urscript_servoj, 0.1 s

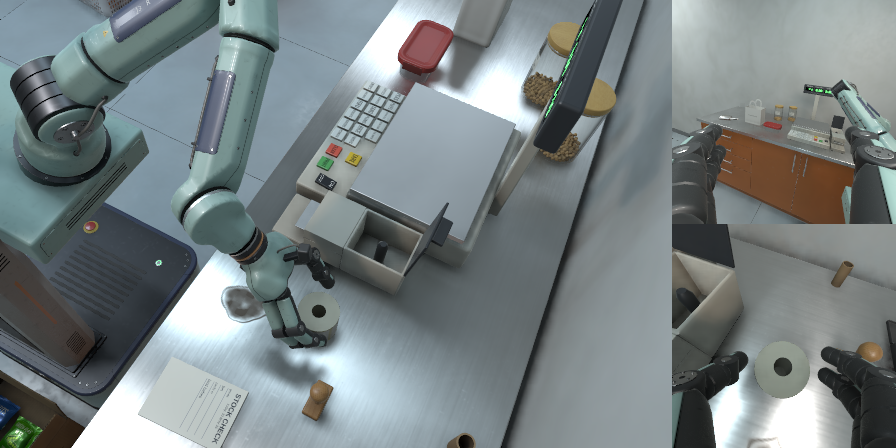R joints 30 41 -98 134 95 73 -49, 3 -762 71, 9 -64 -77, -96 -25 10, 94, tips 0 -59 177, 15 58 178, -15 57 178. L joints 7 -13 -7 133 45 86 -48, 410 114 424, 31 -95 -9, -93 -32 18, 152, tips 0 92 177, 15 -91 178, -15 -91 178. Torso joints 538. Camera -334 -889 948, 49 17 -85, 45 -89 8
servoj([0.5188, 0.7172, -1.7125, 2.3301, 1.6534, 1.2794, -0.8499]) # right
rq_move(98) # right
set_thumb([0.000, -0.059, 0.177]) # right
set_index([0.015, 0.058, 0.178]) # right
set_middle([-0.015, 0.057, 0.178]) # right
servoj([0.1181, -0.2206, -0.1202, 2.3272, 0.7926, 1.4978, -0.8314]) # left
rq_move(0) # left
set_thumb([0.000, 0.092, 0.177]) # left
set_index([0.015, -0.091, 0.178]) # left
set_middle([-0.015, -0.091, 0.178]) # left
set_torso([0.538])

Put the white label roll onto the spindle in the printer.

servoj([0.5323, 0.7257, -1.6925, 2.3296, 1.6699, 1.2822, -0.8584]) # right
rq_move(112) # right
set_thumb([0.000, -0.054, 0.177]) # right
set_index([0.015, 0.053, 0.178]) # right
set_middle([-0.015, 0.054, 0.178]) # right
servoj([0.1182, -0.2214, -0.1202, 2.3280, 0.7931, 1.4974, -0.8315]) # left
